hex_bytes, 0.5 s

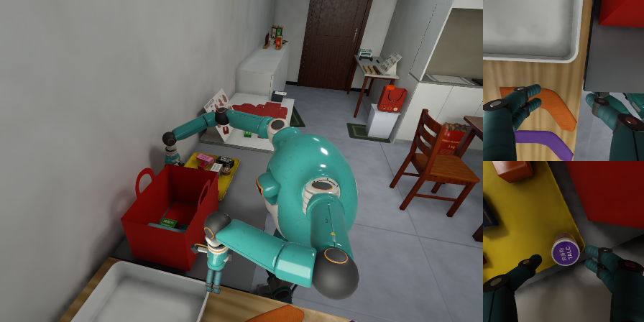R -348 883 1124, 0 100 -1, -61 -1 -79, 65, tips 0 -42 146, 12 41 147, -12 41 146. L -49 754 455, -1 100 0, 25 0 97, 68, tips 0 43 146, 12 -42 147, -12 -42 147. Base. Camera 986, 2 57 82, 100 -3 0

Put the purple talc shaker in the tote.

8048129D08227EB81C79180080080080080080080080080080080080080080080075C800800800800800800800800800800800800
